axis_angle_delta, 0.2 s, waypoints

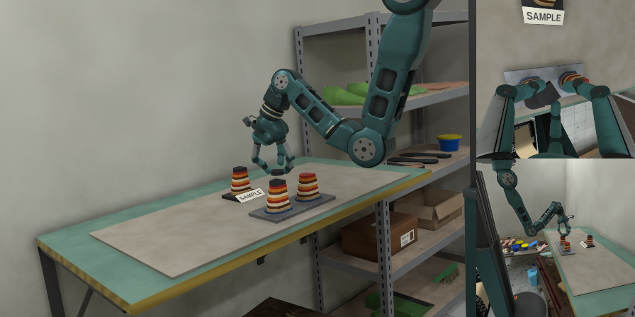R 467 53 132, 17 -32 -93, -55 -82 18, 36, tips 0 -28 152, 19 11 151, -25 14 152. Base. Camera -428 905 409, 77 -61 -20, -64 -76 -11

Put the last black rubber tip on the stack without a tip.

position: -1.2 -5.5 -0.2; rotation: -0.04 0.01 -1.00 15.5; gripper: 2.1; thumb: 0.0 0.4 -0.1; index: 0.0 0.0 0.0; middle: 0.6 -0.3 -0.2
base: 0.0 0.0 0.0
